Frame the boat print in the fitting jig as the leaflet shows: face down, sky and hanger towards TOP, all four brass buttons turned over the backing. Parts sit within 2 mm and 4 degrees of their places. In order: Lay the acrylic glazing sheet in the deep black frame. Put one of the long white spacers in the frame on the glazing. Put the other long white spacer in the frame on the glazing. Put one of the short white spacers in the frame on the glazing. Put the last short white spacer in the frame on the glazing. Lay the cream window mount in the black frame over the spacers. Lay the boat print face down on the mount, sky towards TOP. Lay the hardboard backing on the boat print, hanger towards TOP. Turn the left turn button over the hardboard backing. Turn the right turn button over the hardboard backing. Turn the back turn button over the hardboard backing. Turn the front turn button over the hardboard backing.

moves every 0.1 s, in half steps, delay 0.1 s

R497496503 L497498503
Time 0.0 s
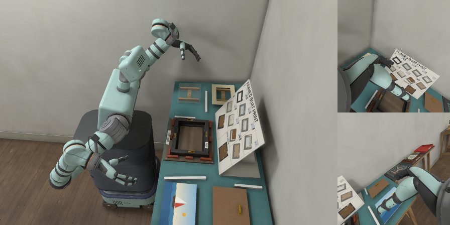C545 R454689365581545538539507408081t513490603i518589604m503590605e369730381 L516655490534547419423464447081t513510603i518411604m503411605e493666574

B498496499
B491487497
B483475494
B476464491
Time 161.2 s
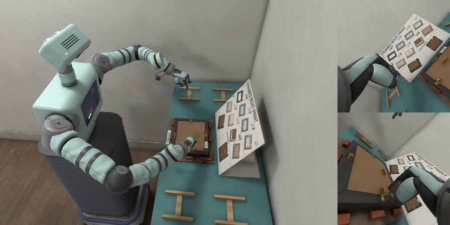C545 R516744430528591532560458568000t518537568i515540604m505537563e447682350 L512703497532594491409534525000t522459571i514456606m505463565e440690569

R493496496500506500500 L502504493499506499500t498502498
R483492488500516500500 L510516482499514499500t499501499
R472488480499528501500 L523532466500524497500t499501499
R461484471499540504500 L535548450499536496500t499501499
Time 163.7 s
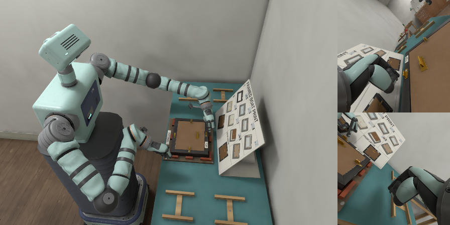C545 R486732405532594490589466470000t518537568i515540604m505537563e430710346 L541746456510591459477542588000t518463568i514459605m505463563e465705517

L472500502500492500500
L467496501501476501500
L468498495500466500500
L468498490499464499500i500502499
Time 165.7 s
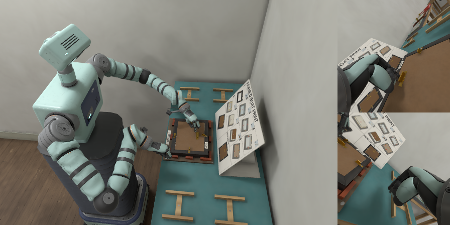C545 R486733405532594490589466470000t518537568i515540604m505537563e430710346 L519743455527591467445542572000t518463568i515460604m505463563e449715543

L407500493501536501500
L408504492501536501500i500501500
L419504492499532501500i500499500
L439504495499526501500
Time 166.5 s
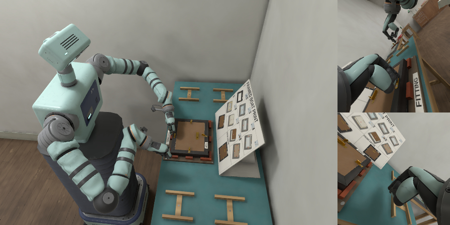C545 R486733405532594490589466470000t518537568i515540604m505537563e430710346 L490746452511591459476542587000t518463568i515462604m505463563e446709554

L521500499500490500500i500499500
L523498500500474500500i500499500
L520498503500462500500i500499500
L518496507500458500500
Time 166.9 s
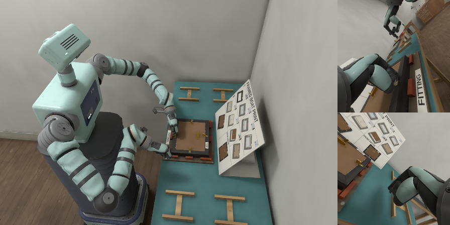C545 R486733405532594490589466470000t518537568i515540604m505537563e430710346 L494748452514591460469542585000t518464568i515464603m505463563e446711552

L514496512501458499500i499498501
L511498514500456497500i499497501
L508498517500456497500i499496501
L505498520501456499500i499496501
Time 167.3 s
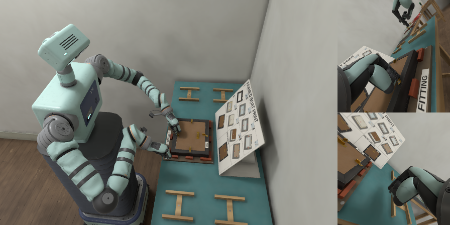C545 R486733405532594490589466470000t518537568i515540604m505537563e430710346 L497747453526591467444542571000t518464568i515463603m505463563e436725547

L504498518500464500500i499496501
Li499495501
L503498511500494497500
Li499495501
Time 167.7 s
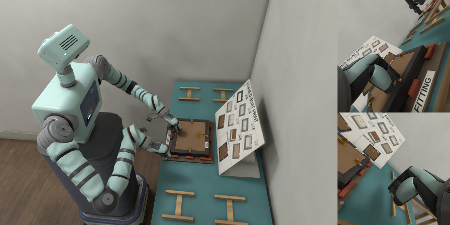C545 R486733405532594490589466470000t518537568i515540604m505537563e430710346 L498747455532591473429542557000t518463568i515461604m505463563e427734540

Li498495501
hold
Li499496501
L500494500
L497492489
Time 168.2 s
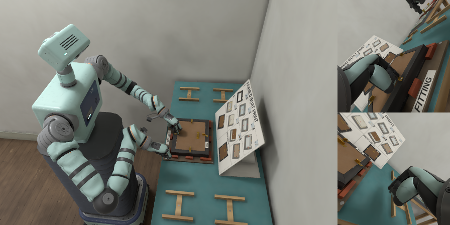C545 R486733405532594490589466470000t518537568i515540604m505537563e430710346 L498748456533590474429543556000t518463568i514458605m505463563e427735540

L496484487
L496474493i500501500
L500462511500498500500i500502500
L505452534501496501500
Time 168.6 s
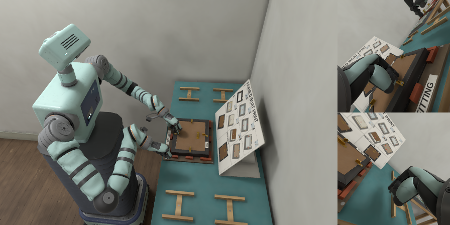C545 R486733406532594490589466470000t518537568i515540604m505537563e430710346 L498745454534591474429543556000t518463568i514458605m505463563e428735538

L513454560501494501500
L517464581500490500500
L519470591500488500500
L521470594500490500500
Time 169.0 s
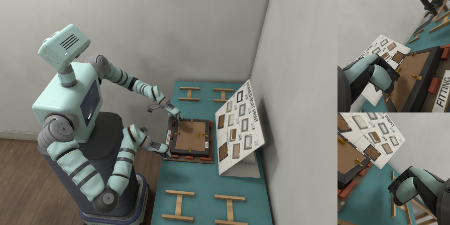C545 R486733405532594490589466470000t518537568i515540604m505537563e430710346 L501736466534591476426542552000t518463568i515461604m505463563e429730546

L521474594501490501500
L520474592501488501500e480466551
L516478574500490500500
L509484550500494500500
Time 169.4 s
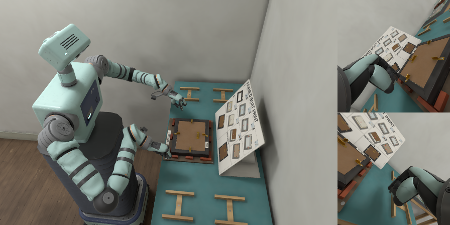C545 R486733406532594490589466470000t518537568i515540604m505537563e430710346 L506730487535591479421541546000t518463568i515461604m505463563e425722559

L505490528503496500500
L503494511
hold
hold
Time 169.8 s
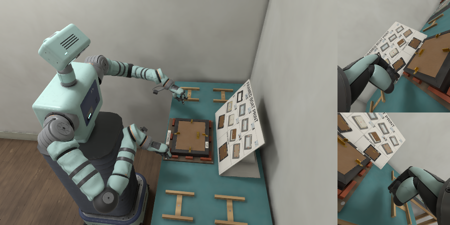C545 R486733406532594490589466470000t518537568i515540604m505537563e430710346 L508728495536591481420541544000t518463568i515461604m505463563e424718563

hold
hold
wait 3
L516506473499504499500
L535518447499510499500
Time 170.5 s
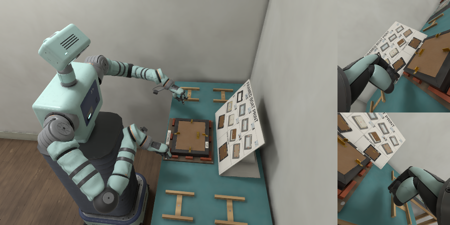C545 R486733406532594490589466470000t518537568i515540604m505537563e430710346 L508729494536591481420541544000t518463568i515461604m505463563e424718563

L546526430500514500500
L552528422500516500500
L555530419499516499500
L555528419499516499500
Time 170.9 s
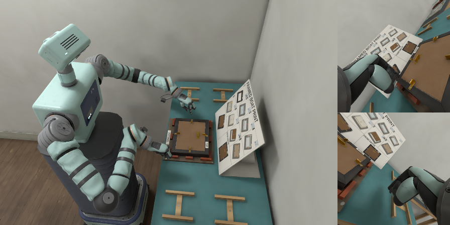C545 R486733405532594490589466470000t518537568i515540604m505537563e430710346 L519735478533591477425541552000t518463568i515461604m505463563e435721553

L553528420499516499500
L552528424499514499500
L542522440499512499500
L527516457499508499500
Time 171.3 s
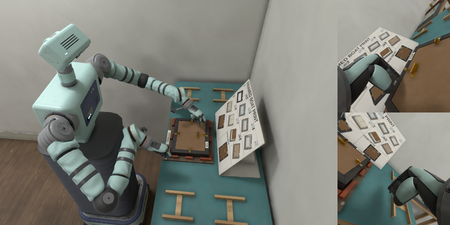C545 R486733405532594490589466470000t518537568i515540604m505537563e430710346 L531742461531591472432542560000t518463568i515461604m505463563e447720539

L512516478
L500520492
L494514489
L490504481
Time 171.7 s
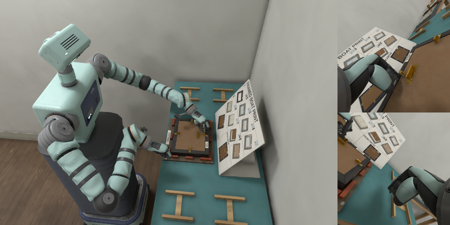C545 R486733405532594490589466470000t518537568i515540604m505537563e430710346 L534747456531591471434542562000t518463568i515461604m505463563e451720533

L490498476500488500500
L489496474500478500500
L490496479499484499500i500498501
L492496486
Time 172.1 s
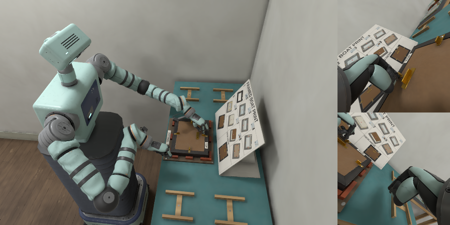C545 R486733406532594489589466470000t518537568i515540604m505537563e430710346 L533747453533591474428542555000t518463568i515463603m505463563e448725527

L494494497500500500500
L497490506i499496501
L498480510i499496501
L497472511i499496501
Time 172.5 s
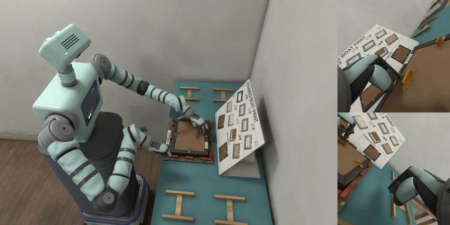C545 R486733405532594490589466470000t518537568i515540604m505537563e430710346 L532746454534591474427542554000t518463568i515461604m505463563e447725527

L490462521500498500500i500498501
L480456534i500499500
L468462550500496500500i500499501
L460468562500494500500
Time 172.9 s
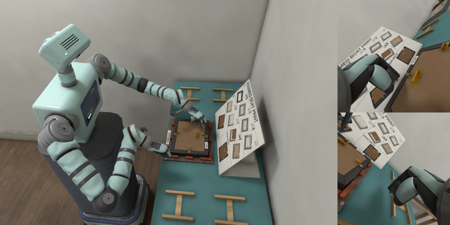C545 R486733405532594490589466470000t518537568i515540604m505537563e430710346 L530738459534591475427543553000t518463568i515461604m505463563e447724532

L454474567501492501500
L452478571501492501500
L452478574501492501500
L452478574500492503500
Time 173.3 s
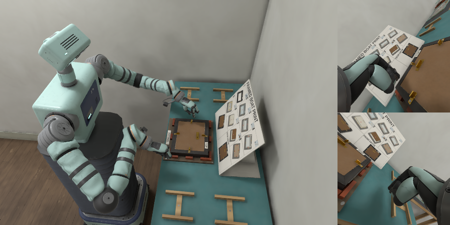C545 R486733405532594490589466470000t518537568i515540604m505537563e430710346 L520733475535591477423542549000t518463568i515461604m505463563e438724545

L452480574499492501500
L454480570500492500500
L464484555501494501500
L475488535501496501500
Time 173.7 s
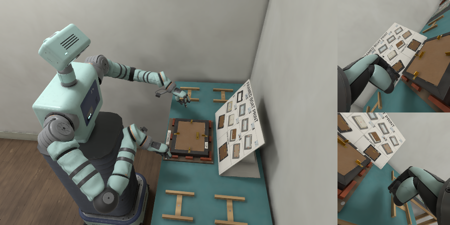C545 R486733406532594490589466470000t518537568i515540604m505537563e430710346 L510729490536591479420541544000t518463568i515461604m505463563e427722558

L487492518
L494496508
L497496503e497504497
hold
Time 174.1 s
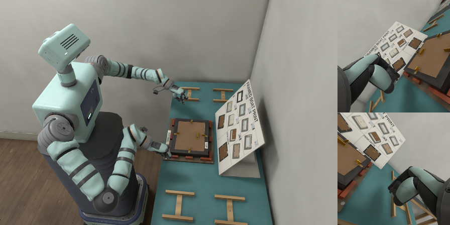C545 R486733405532594490589466470000t518537568i515540604m505537563e430710346 L508728494536591480420541543000t518463568i515461604m505463563e423720562

hold
hold
hold
hold
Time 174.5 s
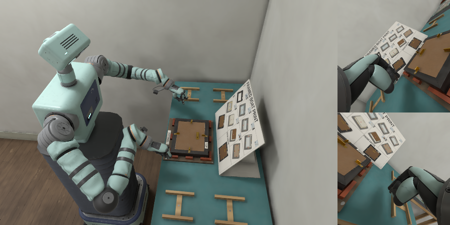C545 R486733406532594490589466470000t518537568i515540604m505537563e430709346 L508728494536591480420541543000t518463568i515461604m505463563e423720562

hold
hold
hold
hold
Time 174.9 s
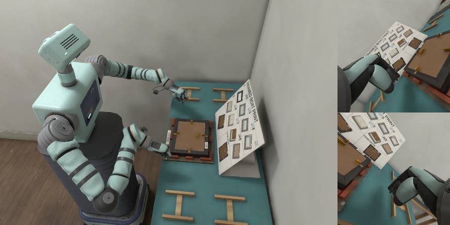C545 R486733406532594490589466470000t518537568i515540604m505537563e430709346 L508728494536591480420541543000t518463568i515461604m505463563e423720562

done
